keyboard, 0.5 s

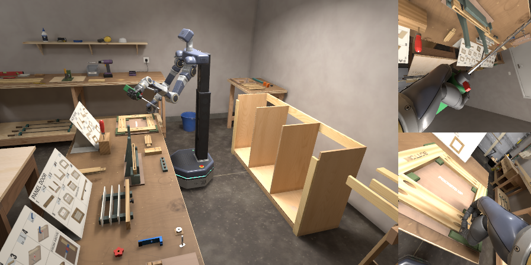R -440 852 2229, 0 100 0, -97 0 -26, 0, tips 18 39 106, 19 53 107, 6 45 65, -10 42 57, -22 41 52. L -411 468 1579, 1 -36 -93, 43 -84 33, 0, tips 16 -36 120, 23 -52 123, 5 -43 120, -12 -45 119, -28 -57 108. Base. Camera 924, 1 42 91, 100 -3 0

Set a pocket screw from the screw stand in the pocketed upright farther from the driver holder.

R> a3 f33 w3 L> thumb 0 1 1
